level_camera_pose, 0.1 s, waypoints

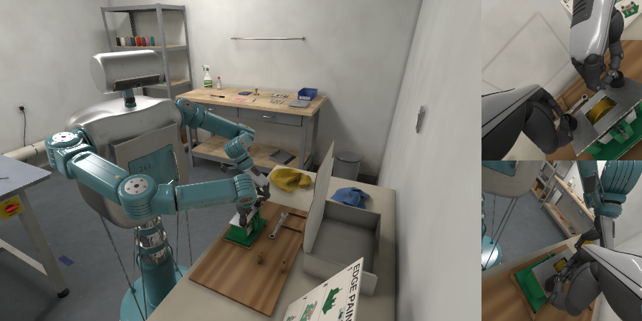R 3 605 747, 0 100 1, 15 -1 99, 5, tips 18 31 106, 18 59 108, 6 43 74. L 57 604 856, 0 100 -1, -88 0 48, 2, tips 18 -34 107, 18 -59 108, 6 -43 74. Base. Camera 721, -1 45 89, 100 2 0
R501651437500600501515499599005t500500500i500500500m500500500 L514651464500600499412500548002t500500500i500500500m500500500 B500500500

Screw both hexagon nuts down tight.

R501651437500600500514500599002i501495500 L514651464500600500412500547002t500499498i500501500 B501500500
